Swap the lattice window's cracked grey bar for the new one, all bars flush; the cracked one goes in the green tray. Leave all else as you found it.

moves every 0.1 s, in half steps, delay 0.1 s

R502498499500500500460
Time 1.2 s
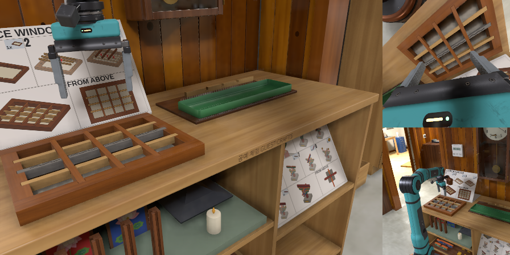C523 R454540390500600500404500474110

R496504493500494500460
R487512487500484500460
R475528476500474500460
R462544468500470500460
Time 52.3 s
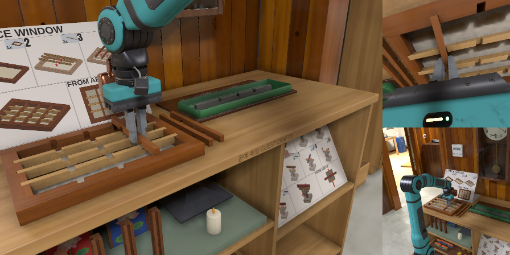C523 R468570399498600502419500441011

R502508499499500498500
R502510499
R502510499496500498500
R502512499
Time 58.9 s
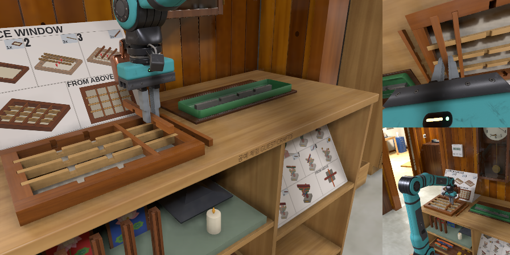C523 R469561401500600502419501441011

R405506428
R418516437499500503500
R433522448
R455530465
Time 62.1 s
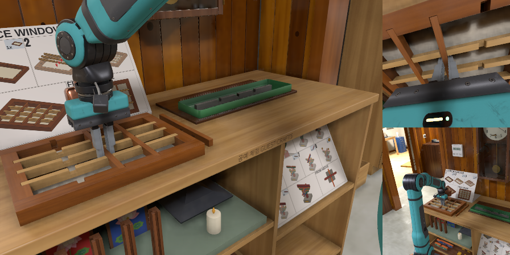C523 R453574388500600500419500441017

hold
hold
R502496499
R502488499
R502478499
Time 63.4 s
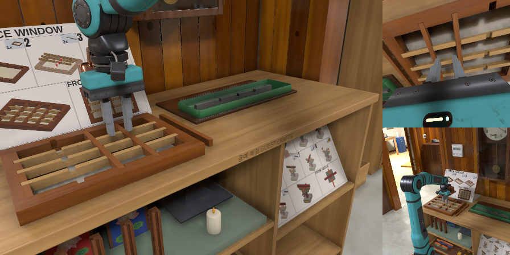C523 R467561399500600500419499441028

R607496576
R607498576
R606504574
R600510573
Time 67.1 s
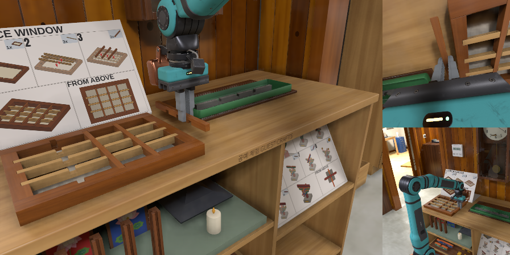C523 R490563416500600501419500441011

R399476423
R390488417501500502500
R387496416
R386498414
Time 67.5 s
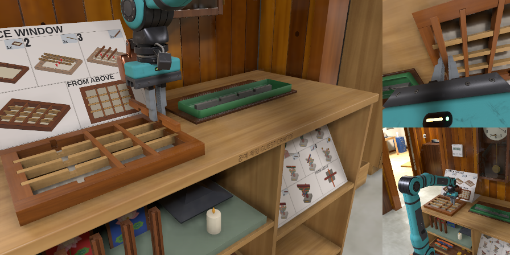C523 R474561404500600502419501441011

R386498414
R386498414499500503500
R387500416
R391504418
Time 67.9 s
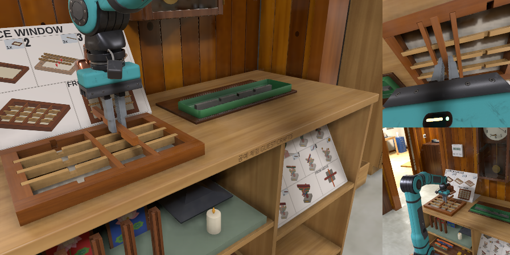C523 R452561388499600502419501441011

R404512427499500503500
R418520437
R443530456
R465534473
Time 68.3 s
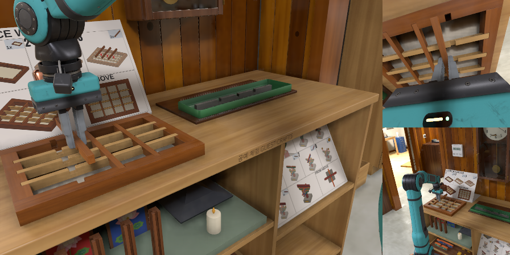C523 R440564379499600502419500441011

R484526487
hold
hold
hold
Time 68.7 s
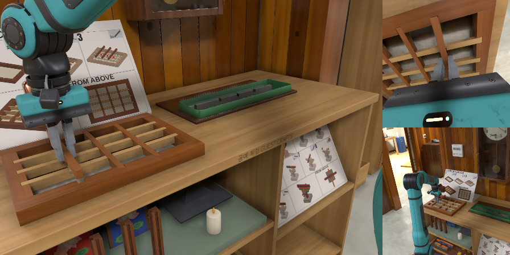C523 R438567377498600502419500441011

hold
R502502499
R502506499
R502508499
R502508499
R503506498
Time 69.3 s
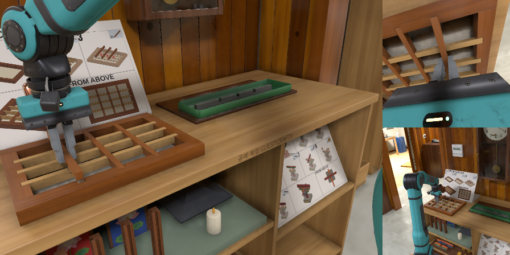C523 R437569377498600502419500441011

R505506497
R504506495
R502508496
R502508499
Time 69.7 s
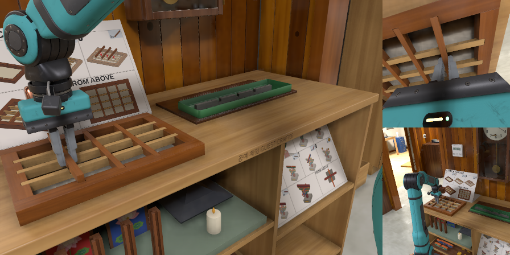C523 R438570377498600502419500441011

R502510499499500498500
R502512499495500496500
R502512499
R502512499
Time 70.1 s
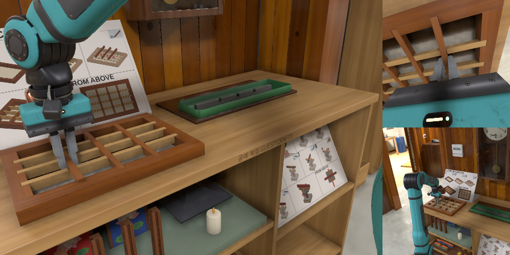C523 R438572377500600501419500441011

R501510497
R501508497
hold
hold
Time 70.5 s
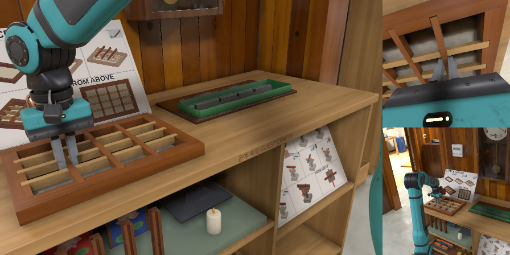C523 R438574377500600500419500441011

R502498499
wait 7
R502498499500500500517
hold
hold
hold
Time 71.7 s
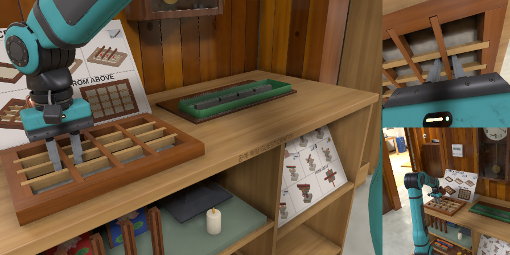C523 R438574377500600500419500441028

hold
R502492499
R502486499
R502470499
R502454499
R502434496
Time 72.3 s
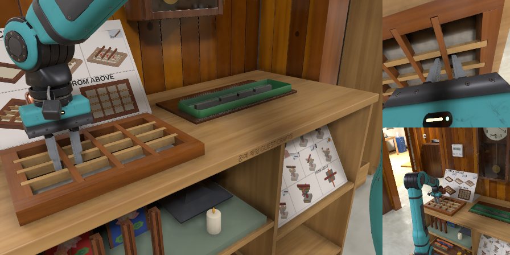C523 R438569377500600500419500441028

R506418494
R510406489
R515402483
R518412476
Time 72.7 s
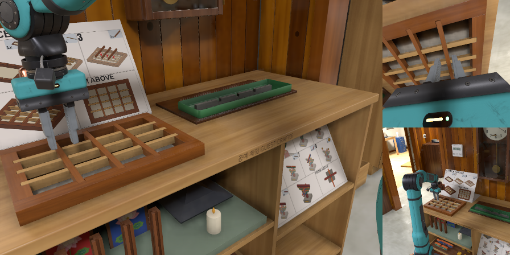C523 R439556376500600500419500441028

R520426475
R516448480
hold
hold
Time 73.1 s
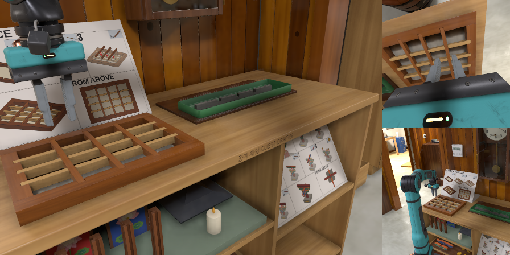C523 R441546372500600500419500441028

hold
hold
hold
hold
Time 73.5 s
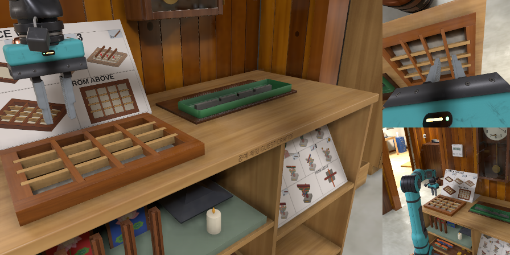C523 R441546372500600500419500441028

hold
hold
hold
hold
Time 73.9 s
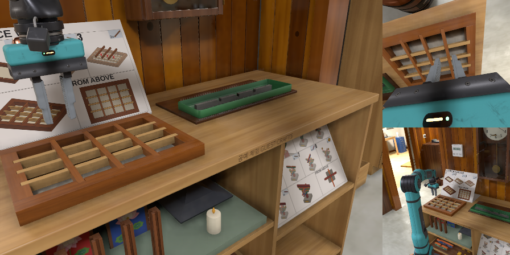C523 R441546372500600500419500441028

done
